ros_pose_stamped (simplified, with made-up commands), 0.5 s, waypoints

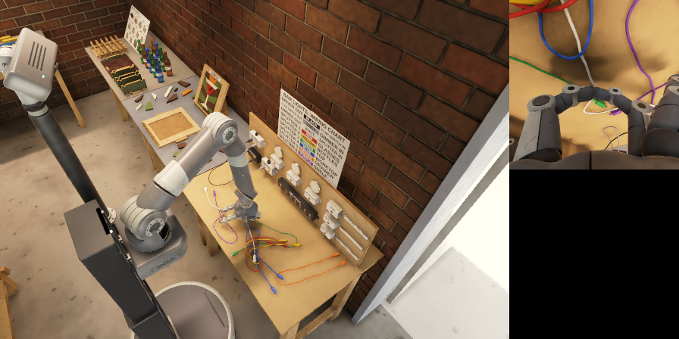R 513 89 873, 8 16 -98, -80 60 3, 0, tips 0 -12 158, 30 123 158, 0 7 161, -30 124 158. Base. Camera 19 -713 2280, 38 56 -74, 83 -56 0
pose: {position: {x: 0.5131, y: 0.0893, z: 0.8726}, orientation: {x: -0.443, y: 0.892, z: 0.052, w: 0.072}}
gripper: {position: 0.0000}
thumb: {thumb_x: 0.0000, thumb_y: -0.0120, thumb_z: 0.1584}
index: {index_x: 0.0303, index_y: 0.1234, index_z: 0.1582}
middle: {middle_x: 0.0000, middle_y: 0.0074, middle_z: 0.1608}
ring: {ring_x: -0.0303, ring_y: 0.1239, ring_z: 0.1578}
base: {forward: 0.0000, left: 0.0000, turn_left: 0.000}

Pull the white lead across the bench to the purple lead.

pose: {position: {x: 0.5111, y: 0.1705, z: 0.8780}, orientation: {x: -0.504, y: 0.859, z: 0.069, w: 0.062}}
thumb: {thumb_x: 0.0000, thumb_y: 0.0049, thumb_z: 0.1469}
index: {index_x: 0.0303, index_y: 0.1080, index_z: 0.1696}
middle: {middle_x: 0.0000, middle_y: -0.0193, middle_z: 0.1410}
ring: {ring_x: -0.0303, ring_y: 0.1080, ring_z: 0.1698}
base: {forward: 0.0001, left: 0.0000, turn_left: 0.000}
